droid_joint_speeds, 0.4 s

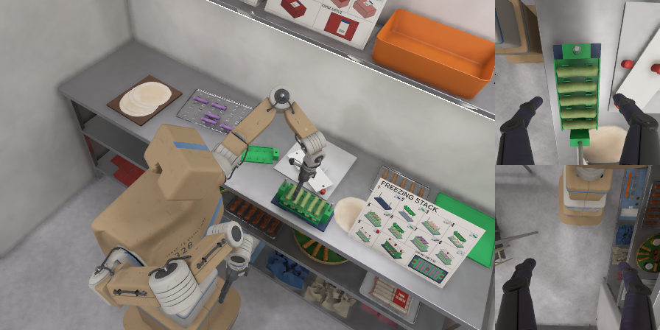R joints 136 -1 -103 107 -62 39 113, 283 -34 242, 0 0 -100, 0 100 0, 126, tips 0 -74 146, 0 74 147. L joints -14 120 -1 114 -63 19 33, 280 510 133, -1 0 -100, 0 100 0, 112, tips 0 65 146, 0 -64 147. Torso joints 531. Base. Camera 470 -453 1414, -27 57 -78, 84 53 9

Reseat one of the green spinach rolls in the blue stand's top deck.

[0.00, 0.00, 0.00, 0.00, 0.00, 0.00, -0.01, 0.00, 0.000, 0.000, 0.000, 0.000, 0.000, 0.000, -0.10, -0.03, 0.02, -0.01, 0.06, -0.07, 0.01, 0.11, 0.000, 0.000, 0.000, 0.000, 0.000, 0.000, 0.000, 0.000, 0.000, 0.000]
